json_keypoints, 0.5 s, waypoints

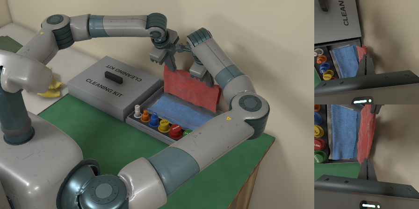R 793 -105 171, 42 0 -91, 91 0 42, 2. L 793 66 171, 42 0 -91, 91 0 42, 2. Base. Camera -268 -618 1048, 62 44 -65, 58 -81 0
{"right": {"points": [742.7, -105.5, 280.1, 783.4, -105.3, 166.7, 803.5, -105.2, 176.1]}, "left": {"points": [742.5, 66.2, 279.9, 803.2, 66.0, 175.7, 783.0, 66.0, 166.4]}, "base": [0.0, 0.0, 0.000]}

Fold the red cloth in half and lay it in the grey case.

{"right": {"points": [743.5, -105.0, 255.4, 783.8, -105.3, 142.0, 803.1, -105.2, 150.8]}, "left": {"points": [742.4, 66.1, 254.8, 802.7, 66.0, 150.5, 783.5, 66.0, 141.6]}, "base": [-0.5, -0.3, 0.000]}
